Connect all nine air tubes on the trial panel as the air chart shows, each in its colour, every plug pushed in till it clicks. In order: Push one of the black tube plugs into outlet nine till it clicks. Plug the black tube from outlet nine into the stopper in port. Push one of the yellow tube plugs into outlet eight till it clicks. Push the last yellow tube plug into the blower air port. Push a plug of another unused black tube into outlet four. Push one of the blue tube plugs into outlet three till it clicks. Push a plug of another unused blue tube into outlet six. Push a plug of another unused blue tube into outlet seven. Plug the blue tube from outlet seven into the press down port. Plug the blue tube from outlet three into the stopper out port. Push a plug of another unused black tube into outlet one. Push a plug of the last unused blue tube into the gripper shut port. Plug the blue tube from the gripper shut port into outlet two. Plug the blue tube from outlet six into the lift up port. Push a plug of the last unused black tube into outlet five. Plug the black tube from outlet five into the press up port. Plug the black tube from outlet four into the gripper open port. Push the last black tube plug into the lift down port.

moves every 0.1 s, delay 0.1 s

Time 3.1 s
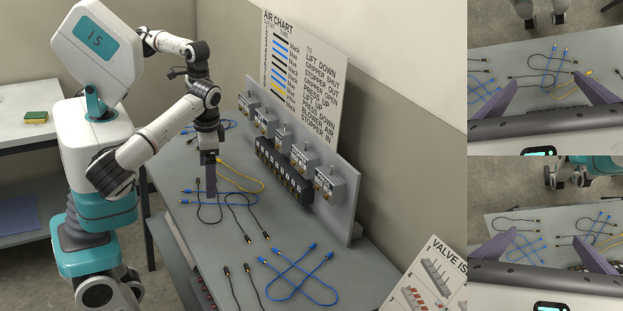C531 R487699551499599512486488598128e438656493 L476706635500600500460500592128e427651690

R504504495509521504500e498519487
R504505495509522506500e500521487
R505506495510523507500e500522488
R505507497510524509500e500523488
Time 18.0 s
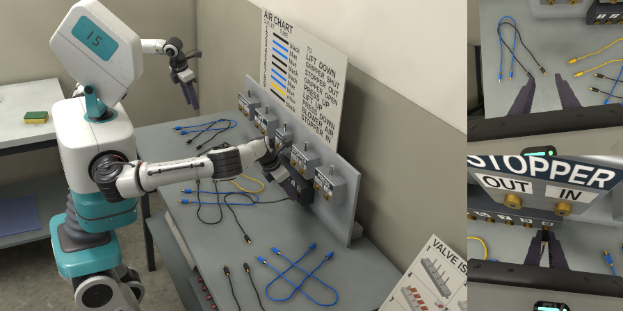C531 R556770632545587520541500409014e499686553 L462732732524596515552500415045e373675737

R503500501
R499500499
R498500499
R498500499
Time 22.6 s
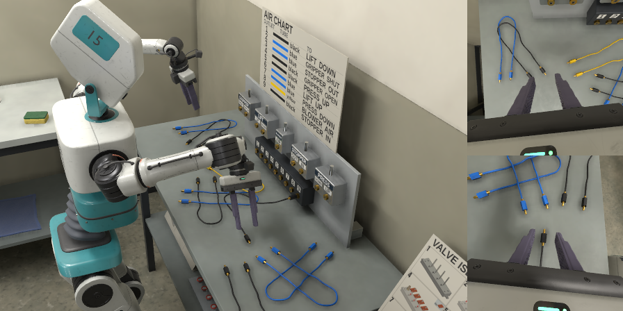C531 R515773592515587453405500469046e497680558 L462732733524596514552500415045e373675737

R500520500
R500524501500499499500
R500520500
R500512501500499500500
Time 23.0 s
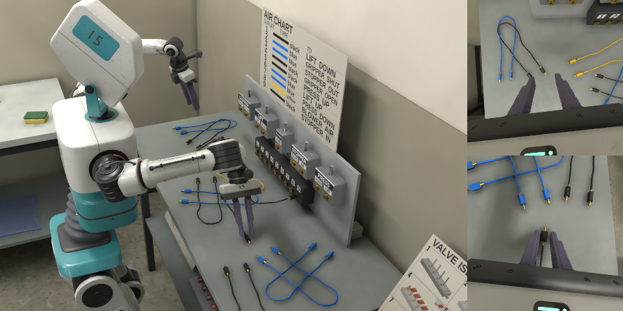C531 R515782592516586452405500468023e498684560 L462732733524596514552500415045e373675737

R500506500
R500502500
hold
R500500500501500500477
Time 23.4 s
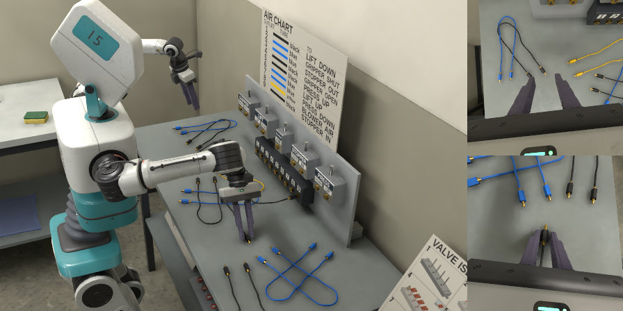C531 R515784592516586452405500467023e499686561 L462732733524596514552500415045e373675737

hold
R500499500500500500500
hold
R500500500
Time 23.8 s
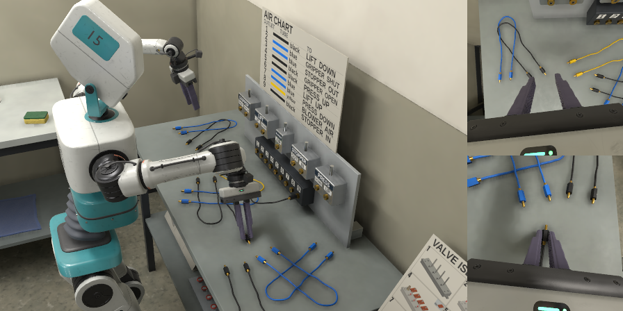C531 R515784592516587453405500467015e499686560 L462732733524596514552500415045e373675737

hold
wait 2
R500490500
R500478501500498500500
R502466503500491500500
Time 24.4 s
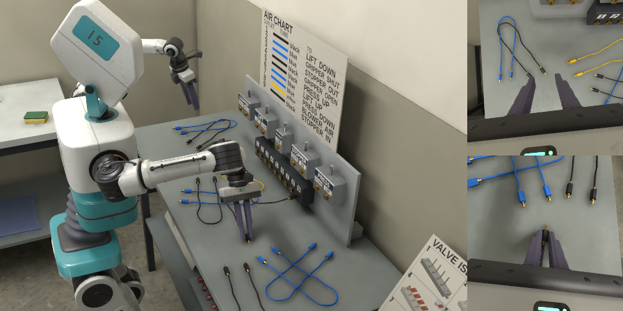C531 R515783592517587453406500467014e499685560 L462732733523596514552500415045e373675737

R505458506500482500500
R510457510499474500500e490471489
R513462514499470500500e490474490
R515467517499468500500
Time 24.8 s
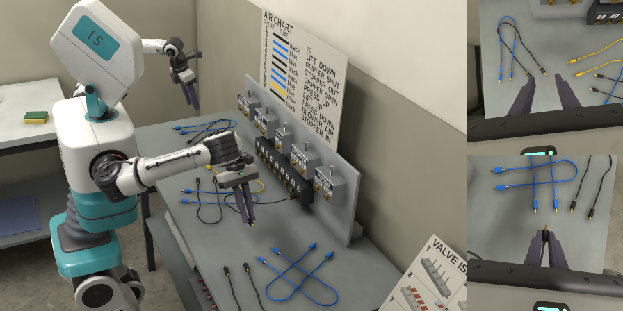C531 R518766595528587459417500444014e496674555 L462732733523596514552500415045e373675737

R516471519500468500500
R517474520500467500500
R519476521500466500500
R519477523500466500500
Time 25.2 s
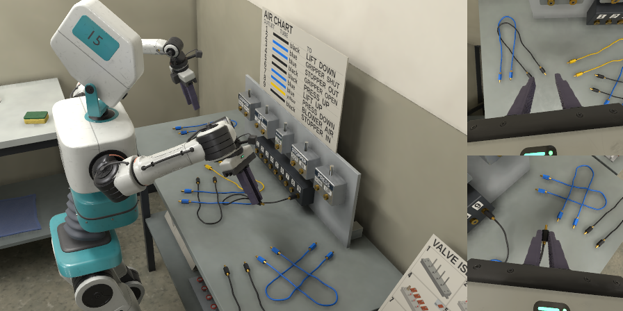C531 R524753603544587476453500412014e493668549 L462732733524596514552500415045e373675737

R520478523500467500500
R522479524500467500500e496500482
R525481525500468500500e498502486
R528487526500470500500e502508492
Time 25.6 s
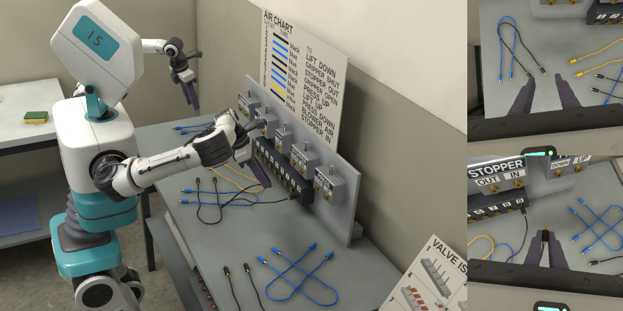C531 R533743614550587501502500400014e491667541 L462732733524596514552500415045e373675737

R531496525500474500500e506513499
R532506519501483499500e508514507
R529511514501492499500
R522509509
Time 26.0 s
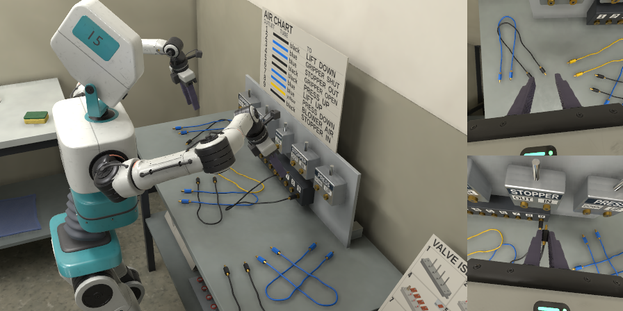C531 R546741624546587519538500408014e493671540 L462732733524596514552500415045e373675737

R514503506
R506501503
hold
R500500500
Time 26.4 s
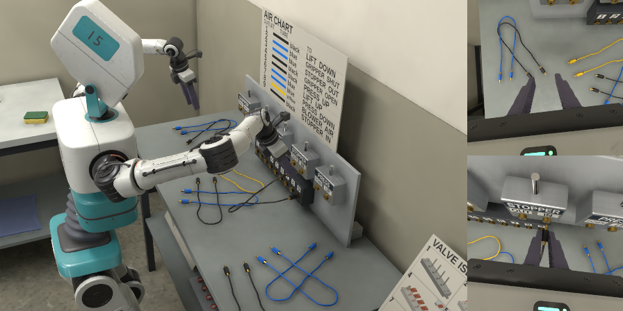C531 R553743627546587520540500408014e495674544 L462732733524596514552500415045e373675737

hold
hold
R501499500
R503499501
R505499502500499500500
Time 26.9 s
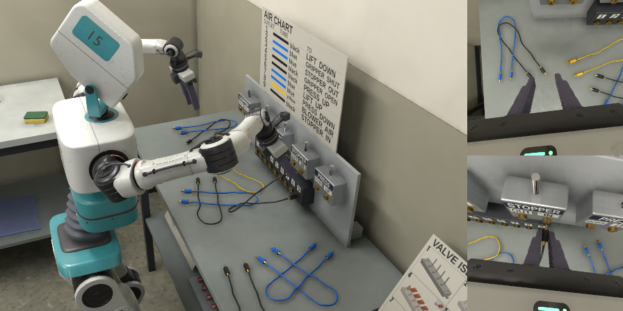C531 R553743627546586520540500408014e495674544 L462732733524596514552500415045e373675737

R506500502
R507500503
R508500503
R510500503
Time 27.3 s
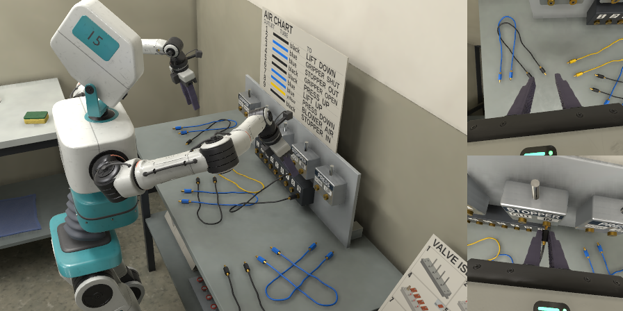C531 R555742628545587520541500409014e495675546 L462732733524596514552500415045e373675737

R510500503
R510501503
R511501504
hold
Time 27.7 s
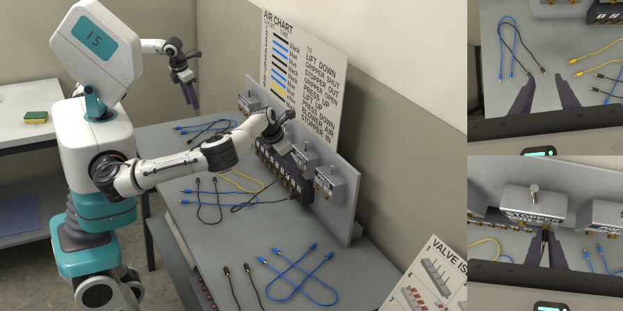C531 R557742629545587520541500409014e496676548 L462732732524596515552500415045e373675737

hold
R503500500
R498500499
R497500498
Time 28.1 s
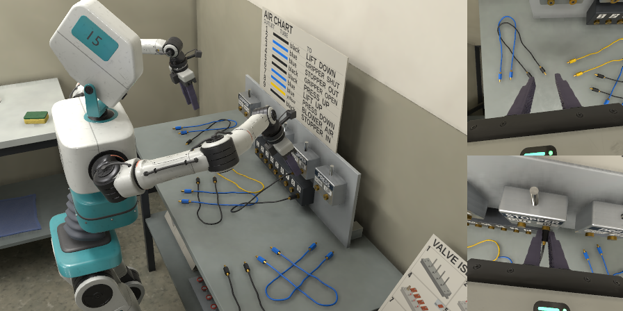C531 R557742629545587520541500409014e496676548 L462732733524596514552500415045e373675737

hold
R498500499
hold
R500499500500500500500
hold
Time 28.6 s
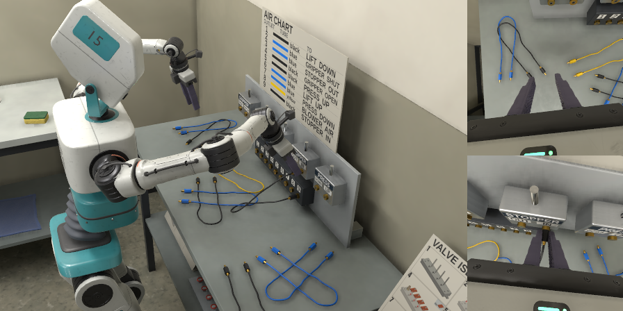C531 R557742629546586521541500409014e496675547 L462732733523596514552500415045e373675737

hold
hold
R499500499500500500511 L503505497500496500500
R498500499499501501500 L507510493501491499500
L512517489502483498500e519499499
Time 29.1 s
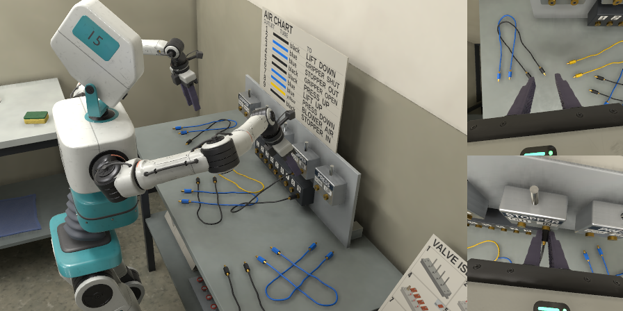C531 R557742629546586521541500409014e496676547 L463734732523596515556500417045e374675737

R499500499 L516521487503475497500e529497496
L517523486503470497500
R499499499 L516522486504467497500
R496493498 L516521487504466497500
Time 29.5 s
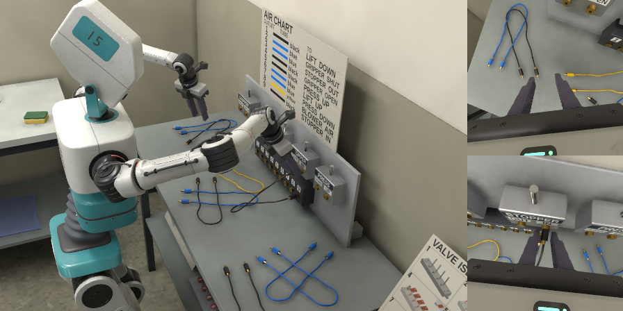C531 R557742629546587520540500408025e496676548 L470743726518594528583501445045e386672735

R490486493 L515521488504466497500
R483480480500500501500 L514521489505466498500
R478478466499501502500 L514521488505466499500e549500472
R476483455498503505500 L514521487505466499500e548505469
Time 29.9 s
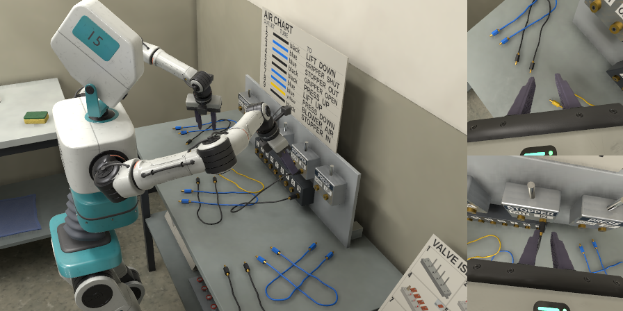C531 R551736623545587520540500408025e494673542 L477752721502591540600501493045e407670727

R476490449497504507512 L514521488505466500500
R478496447497505509500 L515524488504467501500
R480499446497506510521 L515525487504469501500
R480500445497505510500e483505465 L514525488504474501500
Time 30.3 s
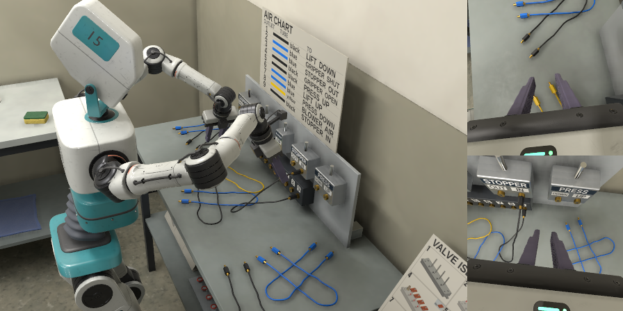C531 R542731601537592514534500406027e488671524 L484762716479588542590501543045e429676713

R481501446497505509500 L512523491503480501500
R483502452497504507500 L507519495502489500500
R486502460498503505500 L503515498501496499500
R490501472 L501508500
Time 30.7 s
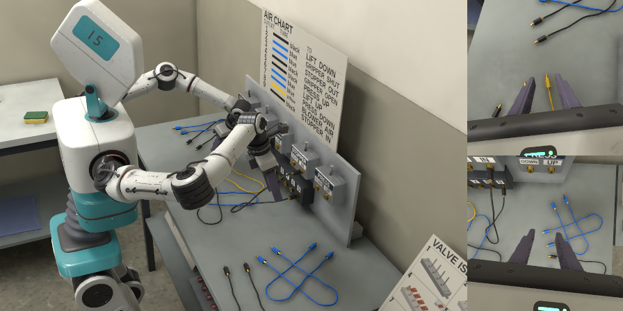C531 R535732579528596509528501404046e481675509 L488772713467586538576500565045e441687703

R493501483
R497501492499500501500
hold
hold
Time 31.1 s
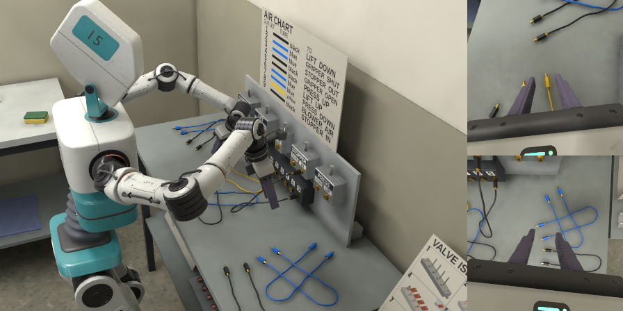C531 R533732572527596508527501404046e477679503 L488773713468586538576500565045e441688703

hold
L501506501500499500477
L501513501
L501520501500498500500
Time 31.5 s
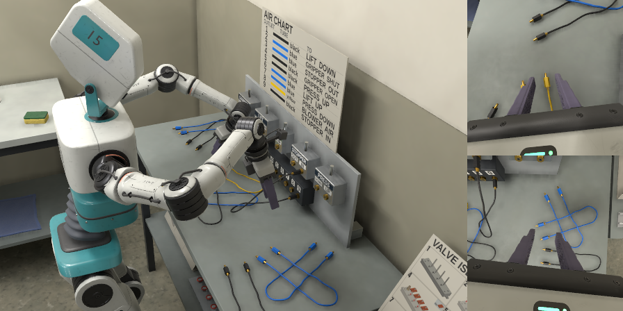C531 R533732572527596508527500404046e477679503 L488775713467587538575500566045e441689702

L500523501500497500500
L500519500
L500512500500500500500
L500506500
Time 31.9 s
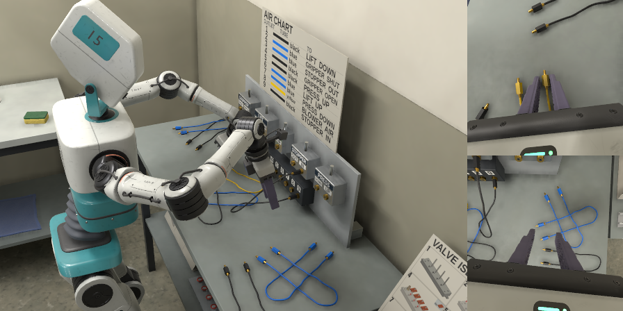C531 R533732572526596508527500404046e477679503 L488783713466586537574500568022e443695701

hold
hold
L501499500500500500478
hold
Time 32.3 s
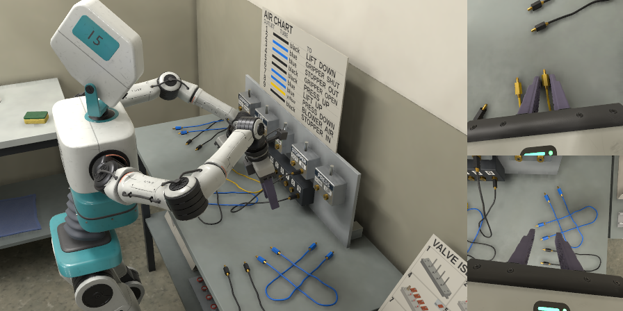C531 R533732572527596508527500404046e477679503 L488784713466586537574500567022e443696701

hold
hold
hold
hold
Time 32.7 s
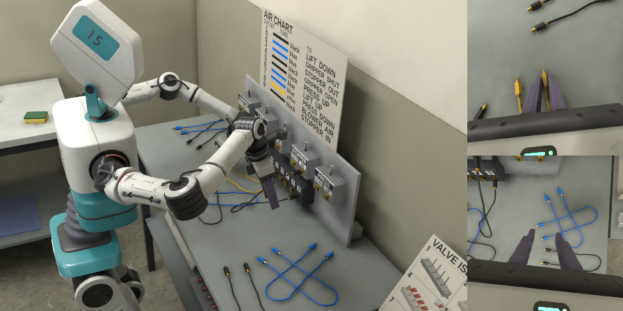C531 R533732572526596508527500404046e477679503 L488784713466586537574500568015e443696701

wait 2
L500491500
L500480499500501500500
L504467492501507499500
L509460483501513498500
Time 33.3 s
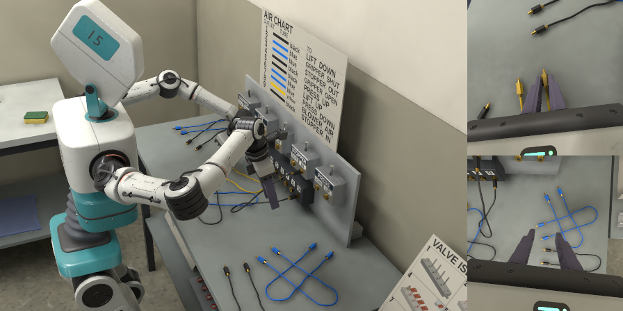C531 R533732572526596508527500404046e477679503 L488780713466587537574500567015e442693701

L515465472502518497500
L519476463502522497500
L521485460502525496500
L521490460502525495500
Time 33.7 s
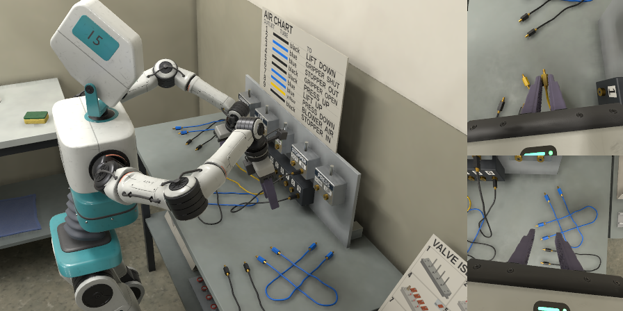C531 R533732572526596508527500404046e477679503 L495765702481586547589495545015e442682698

L521494461501526494500
L521497460500527494500
L520499461500528495500
L520500462499528495500e499491493
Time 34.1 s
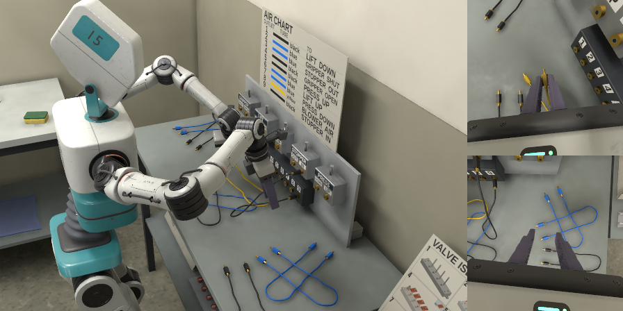C531 R533732572526596508527500404046e477679503 L504762685508585551599486507015e443677692

L521499463498528494500
L520499462498528494500
L520499462497527495500
L521500462497527495500
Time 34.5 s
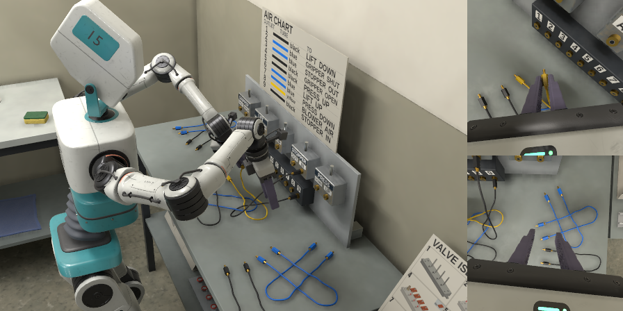C531 R533732572526596508527500404046e477679503 L514762668536584541591478465015e442674690

L522501461496527495500
L522501460496527495500
L524501460496526496500e503509501
L526503460495524497500e505513498
